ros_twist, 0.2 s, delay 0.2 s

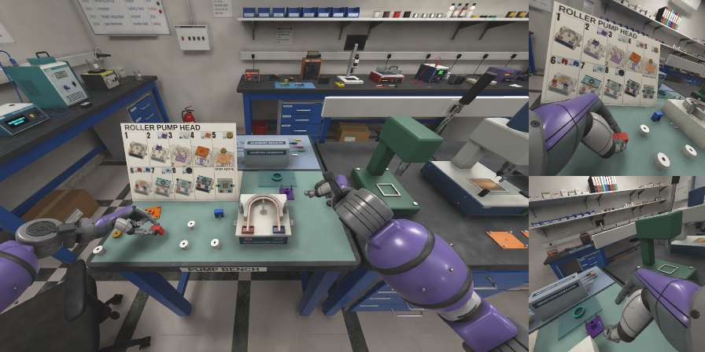R 512 -153 163, 55 49 -68, 67 -75 0, 27, tips 15 17 124, 15 74 126, 6 44 74, -10 40 66. L 446 353 55, 0 -75 -67, -100 -1 0, 4, tips 15 -33 124, 16 -59 125, 7 -45 62, -10 -43 56. Base. Head 0 41. Camera 135 0 545, 75 0 -66, 0 -100 0

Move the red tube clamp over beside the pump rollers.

right_twist: {linear: {x: 0.000, y: 0.000, z: 0.000}, angular: {x: 0.00, y: 0.00, z: 0.00}}
right_gripper: {position: 0.026}
right_thumb: {thumb_x: 0.000, thumb_y: 0.000, thumb_z: 0.000}
right_index: {index_x: 0.000, index_y: 0.000, index_z: 0.000}
right_middle: {middle_x: 0.000, middle_y: 0.000, middle_z: 0.000}
right_ring: {ring_x: 0.000, ring_y: 0.000, ring_z: 0.000}
left_twist: {linear: {x: 0.000, y: 0.000, z: 0.000}, angular: {x: 0.00, y: 0.00, z: 0.00}}
left_gripper: {position: 0.000}
left_thumb: {thumb_x: 0.000, thumb_y: 0.000, thumb_z: 0.000}
left_index: {index_x: 0.000, index_y: 0.000, index_z: 0.000}
left_middle: {middle_x: 0.000, middle_y: 0.000, middle_z: 0.000}
left_ring: {ring_x: 0.000, ring_y: 0.000, ring_z: 0.000}
cmd_vel: {linear: {x: 0.000, y: 0.000}, angular: {z: 0.00}}
head: {pan: 0.00, tilt: 0.00}
